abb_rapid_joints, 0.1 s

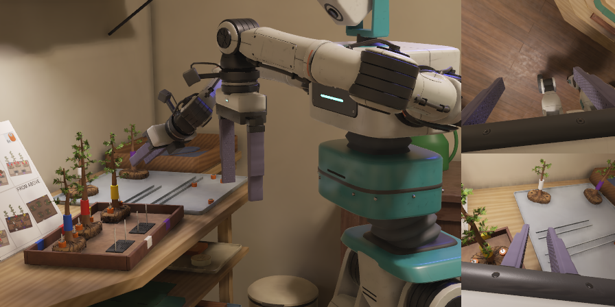R joints 107 74 -125 126 33 -100 119, 439 -514 147, 38 -74 -55, -89 -45 0, 33. L joints 106 42 -86 109 -74 99 -111, 408 165 231, 0 0 -100, 0 -100 0, 128. Torso joints 362. Base. Camera 853 1406 559, -32 -93 -20, -94 33 -2
T_ROB_R: MoveAbsJ [107.2,73.8,-125.4,126.1,32.7,-99.6,119.3], vmax, fine, tool0;
T_ROB_R: g_MoveTo 33.0;
T_ROB_L: MoveAbsJ [106.1,42.1,-86.3,109.3,-73.8,99.4,-111.0], vmax, fine, tool0;
T_ROB_L: g_MoveTo 128.0;
Set_torso [361.9];
Set_base [0.0,0.0,0.0];

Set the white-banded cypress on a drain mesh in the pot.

T_ROB_R: MoveAbsJ [105.4,79.7,-122.6,119.9,29.9,-92.9,112.1], vmax, fine, tool0;
T_ROB_L: MoveAbsJ [106.1,42.0,-86.4,109.2,-73.9,99.4,-111.0], vmax, fine, tool0;
